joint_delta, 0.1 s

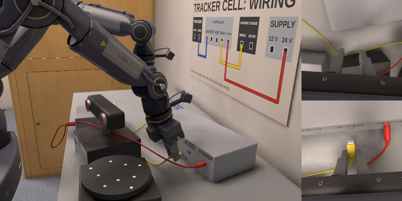R joints -23 51 -13 83 -19 33 14, 607 -64 49, 33 7 -94, 24 -97 1, 15. L joints -6 44 16 70 -32 74 28, 572 121 153, 4 0 -100, 0 -100 0, 30. Torso joints 524. Base. Camera 383 -677 415, 24 92 -30, 97 -25 0

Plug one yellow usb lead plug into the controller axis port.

R502515500473499511497486 L500501500499500501500500 B500500500
